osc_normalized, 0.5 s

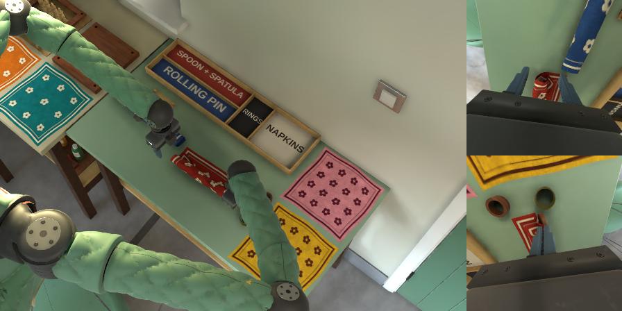R 540 -508 65, 2 7 -100, -97 25 0, 2. L 611 -215 79, 1 0 -100, 97 -26 1, 59. Base. Camera -161 -813 1809, 43 19 -88, 42 -91 0

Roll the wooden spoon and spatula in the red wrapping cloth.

[0.019, 0.042, -0.067, 0.000, 0.000, 0.000, 1.00, 0.000, 0.000, 0.000, 0.000, 0.000, 0.000, -0.07, 0.000, 0.000, 0.000]
